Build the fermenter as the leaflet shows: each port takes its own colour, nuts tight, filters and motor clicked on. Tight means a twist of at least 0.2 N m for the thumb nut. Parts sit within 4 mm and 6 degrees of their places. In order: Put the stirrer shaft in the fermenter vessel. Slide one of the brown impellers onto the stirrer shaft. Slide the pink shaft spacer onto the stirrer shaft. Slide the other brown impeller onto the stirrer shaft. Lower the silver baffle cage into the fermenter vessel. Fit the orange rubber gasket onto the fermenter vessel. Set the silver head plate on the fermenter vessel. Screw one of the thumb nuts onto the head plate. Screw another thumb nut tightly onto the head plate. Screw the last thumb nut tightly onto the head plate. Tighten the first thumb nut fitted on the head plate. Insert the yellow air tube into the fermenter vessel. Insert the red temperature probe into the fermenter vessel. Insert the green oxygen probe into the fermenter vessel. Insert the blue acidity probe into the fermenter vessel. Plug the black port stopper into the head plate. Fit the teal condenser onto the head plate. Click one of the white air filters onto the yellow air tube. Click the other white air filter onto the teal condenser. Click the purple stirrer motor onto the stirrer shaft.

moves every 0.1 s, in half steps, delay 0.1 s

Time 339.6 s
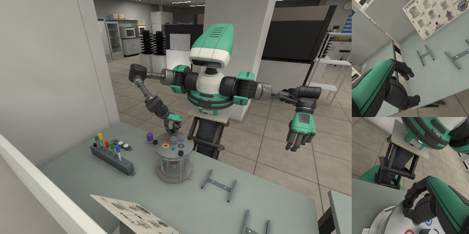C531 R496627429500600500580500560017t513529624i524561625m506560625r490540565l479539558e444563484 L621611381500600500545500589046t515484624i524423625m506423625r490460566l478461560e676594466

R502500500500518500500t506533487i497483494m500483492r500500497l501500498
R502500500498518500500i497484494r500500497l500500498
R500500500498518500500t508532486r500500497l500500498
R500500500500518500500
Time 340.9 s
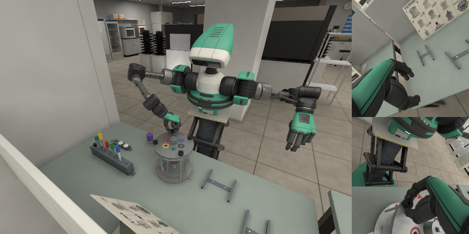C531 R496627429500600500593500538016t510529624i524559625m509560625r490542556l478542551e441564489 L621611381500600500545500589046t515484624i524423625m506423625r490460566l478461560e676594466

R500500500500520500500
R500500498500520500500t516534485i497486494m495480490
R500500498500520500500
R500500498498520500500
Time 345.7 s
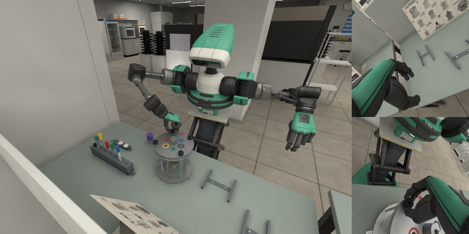C531 R495627429500600500589500545015t511530624i526560626m507561625r490540559l479540554e442563488 L621611381500600500545500589046t515484624i524423625m506423625r490460566l478461560e676594466

Rt511532486m498484492
Rt512532486r499501499l500501499
hold
R500500498498504500500
R500500498498510500500t513532486i495482493r500502499
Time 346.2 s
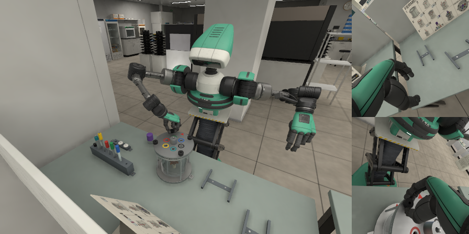C531 R495627429500600501591500541015t510530624i526559626m507561625r490541556l478542551e441563489 L621611381500600500545500589046t515484624i524423625m506423625r490460566l478461560e676594466

R500500498500516500500
R500500498500518500500
R500500498498520500500t515532486i494482492m498483492
R500500498498520500500
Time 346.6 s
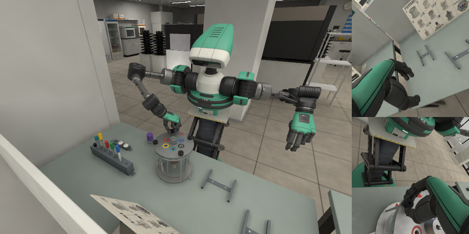C531 R495627429500600501594500534015t509531623i526559626m508562625r490543556l478542551e441563491 L621611381500600500545500589046t515484624i524423625m506423625r490460566l478461560e676594466

R501500496498522500500t518533485
R503500494498522500500
R503500492498518500500t511532486m498481491
R501500492498512500500
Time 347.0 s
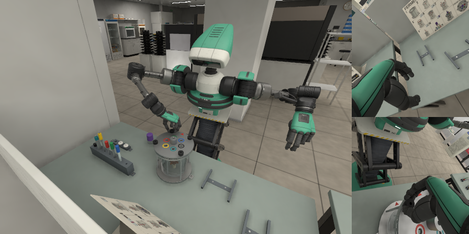C531 R495627430500600501598500521015t517531624i525558625m507563625r490543556l478542551e439563494 L621610381500600500545500589046t515484624i524423625m506423625r490460566l478461560e676594466

hold
hold
Rt508532486i496484493
Rt505521493i497490496m498487495
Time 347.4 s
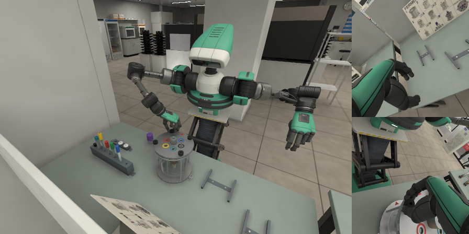C531 R495627430500600501598500518015t517531624i525558625m508563625r490543556l478542551e439563495 L621611381500600500545500589046t515484624i524423625m506423625r490460566l478461560e676594466

Rt494500500i500499499m499498499
Rt492493502i500502501m500502501
Rt492493501i500503500m501503500
Rt493494500i500504500m501502500
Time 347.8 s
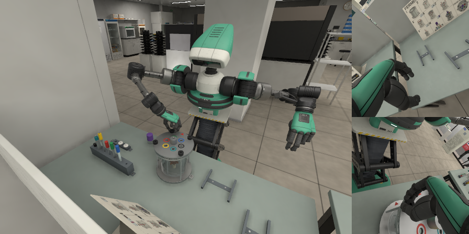C531 R496627430500600501599500517011t524534623i525557625m507563625r490543556l478542551e439563495 L621611381500600500545500589046t515484624i524423625m506423625r490460566l478461560e676594466

Rt495496500i500504500m500502500
Rt496494500i500510500m500506500r500499502l500499501
Rt497494500i499511500m499506500r500496503l500500503
Rt498497500i498511500m499503500r500499505l500499503
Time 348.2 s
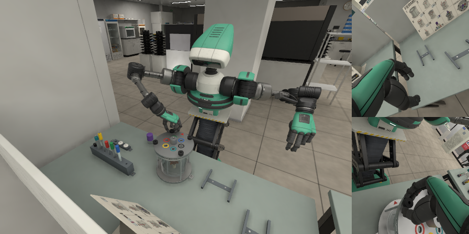C531 R496627428500600500599500516024t517526624i526563625m508567625r490543556l478542551e439563495 L621611381500600500545500589046t515484624i524423625m506423625r490460566l478461560e676594466

Ri498507500r500499503l501497504
Rt500501500i498504500m499499500r500501505l501498505
Ri499501500m499499500l500500503
R500500500t500503500i500501500m499499500r500500505l500500503
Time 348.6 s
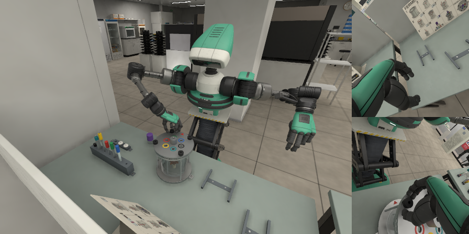C531 R496627428500600500599500516034t515523624i523574625m507570625r490541561l478539556e439563495 L621611381500600500545500589046t515484624i524423625m506423625r490460566l478461560e676594466

Rt500509499i500496500m500496499r500499501l501500500
Rt501516496i500492499m500493497r500500497l501500498
Rt502523493i500487498m500489496r500500497
Rt503527489i499486496m499488495r500500497l501500497
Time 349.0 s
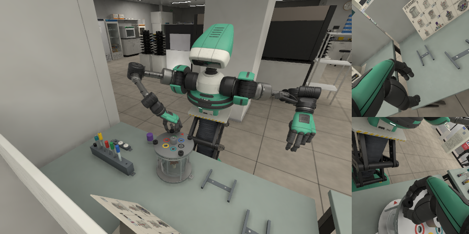C531 R495627428500600500599500516024t515529623i523570625m506566624r490540564l479539558e439563495 L621611381500600500545500589046t515484624i524423625m506423625r490460566l478461560e676594466

Rt503526489i499490497r500500497l501501498
Rt503527489i499489497m500488496l501501498
Ri499488497r500500497l500500498
Rr500501497l500500498
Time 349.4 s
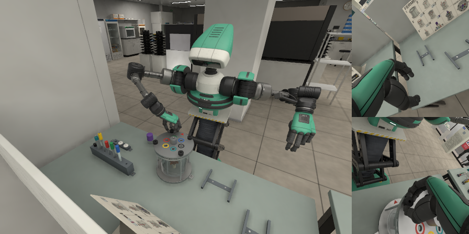C531 R495627428500600500599500516016t516533623i523565624m506562623r490541560l479540554e439563495 L621611381500600500545500589046t515484624i524423625m506423625r490460566l478461560e676594466

Rt503528488i498489497l500500498
hold
Rr499501498l500501499
hold
R504500503500498500500
R504500503500490500500e505494491
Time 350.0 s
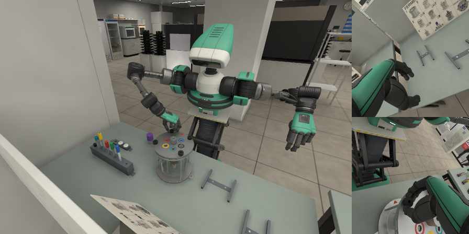C531 R495627428500600500599500516016t516532623i523565624m507561623r490542556l478541551e439563495 L621611381500600500545500589046t515484624i524423625m506423625r490460566l478461560e676594466

R504500503500484500500
R504500503502482500500
R504500503502480500500
R503500504500480500500
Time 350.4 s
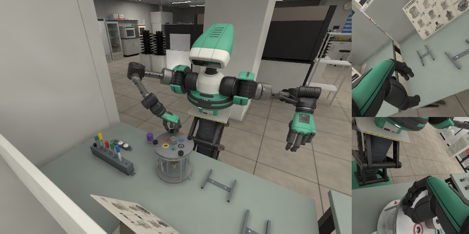C531 R495627428500600500597500525016t517532623i523565624m506561623r490542556l478541551e440563493 L621611381500600500545500589046t515484624i524423625m506423625r490460566l478461560e676594466

R503500504500482500500
Rt499528488m499491496r500501500l500501499
hold
hold
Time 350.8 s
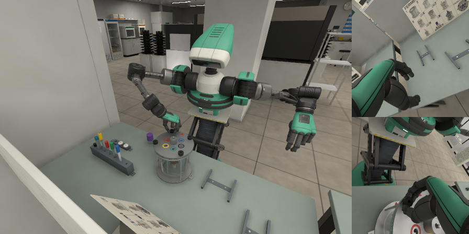C531 R495627428500600500594500535015t519532623i523565624m506560623r490542556l478541551e441563490 L621611381500600500545500589046t515484624i524423625m506423625r490460566l478461560e676594466

hold
Rt498519493i499492498m500494498
Rt499504499i500498500m500499500
Rt500499500i500501500m500501500
Rt500499500i500502500m500502500
Rt500499500i500503500
Rt500499500i500503500m500503500
